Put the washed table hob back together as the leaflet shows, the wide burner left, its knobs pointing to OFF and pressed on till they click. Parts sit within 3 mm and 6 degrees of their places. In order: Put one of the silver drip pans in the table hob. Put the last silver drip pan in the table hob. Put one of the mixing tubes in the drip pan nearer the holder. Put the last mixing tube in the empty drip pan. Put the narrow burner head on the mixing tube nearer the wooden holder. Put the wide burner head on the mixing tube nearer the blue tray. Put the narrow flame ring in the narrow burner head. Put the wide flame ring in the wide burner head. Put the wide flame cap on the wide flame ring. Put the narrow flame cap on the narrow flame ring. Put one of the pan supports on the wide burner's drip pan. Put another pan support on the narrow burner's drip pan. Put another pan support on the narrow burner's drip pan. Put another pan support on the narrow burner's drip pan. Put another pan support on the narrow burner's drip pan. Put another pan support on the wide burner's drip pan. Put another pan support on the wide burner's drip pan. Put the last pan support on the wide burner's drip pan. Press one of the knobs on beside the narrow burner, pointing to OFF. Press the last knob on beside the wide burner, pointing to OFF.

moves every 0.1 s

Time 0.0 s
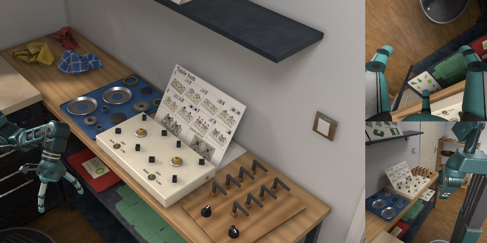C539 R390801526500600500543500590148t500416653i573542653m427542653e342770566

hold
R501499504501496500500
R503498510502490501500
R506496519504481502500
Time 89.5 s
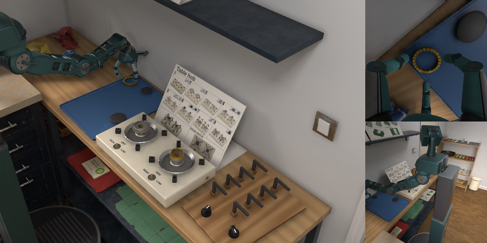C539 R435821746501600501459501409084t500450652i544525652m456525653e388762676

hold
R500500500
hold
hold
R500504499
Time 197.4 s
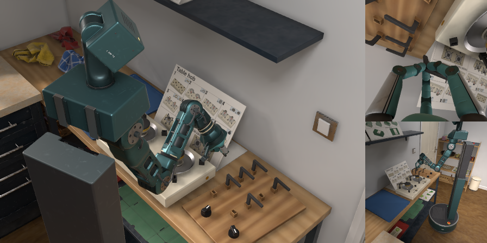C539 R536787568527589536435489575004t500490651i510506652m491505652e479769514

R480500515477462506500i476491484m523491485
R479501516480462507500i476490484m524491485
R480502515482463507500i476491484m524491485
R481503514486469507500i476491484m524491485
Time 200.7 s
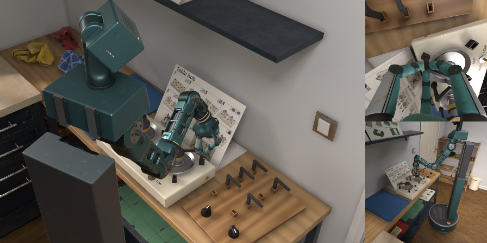C539 R522796577493600500401493507018t500483652i515509652m485509652e480764525

R511480488
R520483478t500495501
R530488466501500499500t500498500
R538492458501498498500
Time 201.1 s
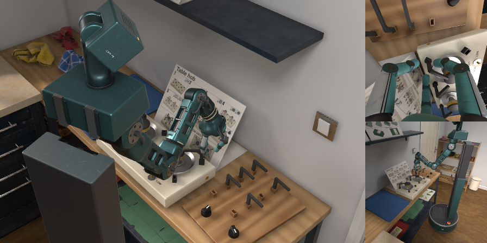C539 R530789569494600501400494508037t500474653i523513652m477513653e484764522

R541496453500495498500
R542498453500493498500
R542502453500493497500
R541506454499493497500
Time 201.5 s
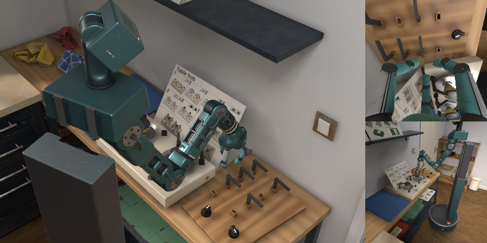C539 R547788550497600502400497500037t500474652i523514652m477513653e490766512

R538512458499494497500
R533518463499495498500
R524524472499496499500
R515527482500497499500
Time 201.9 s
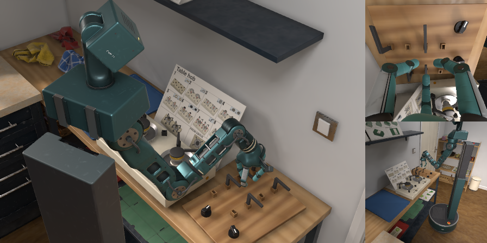C539 R561795534499600500400499492037t500474652i523514652m477513653e493767504

R507523492500498499500
R503517497
R500509500
R500504500500500499500
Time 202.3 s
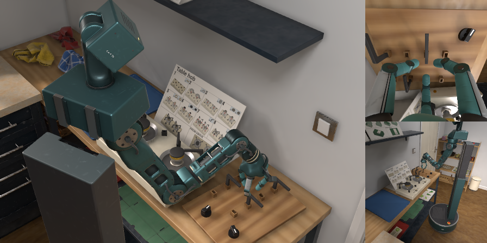C539 R563803532499600500401499490037t500474652i523514652m477513653e491769501

hold
hold
hold
R500503500500501500500t500503500i498499500m503498500
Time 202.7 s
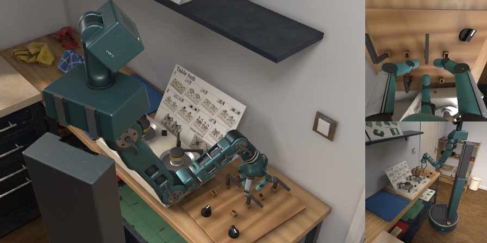C539 R563803532500600500401500490037t500474652i523514652m477513653e491769501

R500507499t500505500i496498500m505497500
R500513499t500505500
R500516499t500505500i496498500m505497500
R500514500t500505500i496498500m505497500
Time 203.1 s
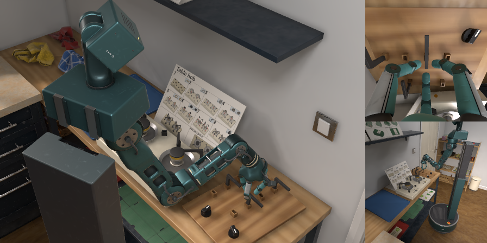C539 R563809531500600500400500491026t500480652i519511652m482510653e490769501

R500510500t500505500i496498500m505497500
Rt500505500i496498500m505497500
Rt500505500i496498500m505497500
Rt500505500i496498500m505497500
